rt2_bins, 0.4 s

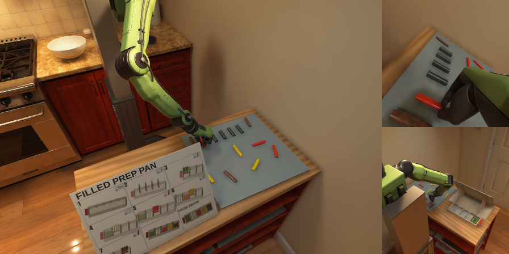R 157 -494 33, -1 0 -100, 98 -20 -1, 0, tips 15 36 125, 16 57 126, 6 43 70, -10 40 62. Base. Camera -200 -1113 830, 31 65 -69, 90 -44 -1

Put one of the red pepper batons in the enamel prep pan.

0 139 123 168 148 136 145 255 128 128 128 128 128 128 128 128 125 128 129 126 128 128 128
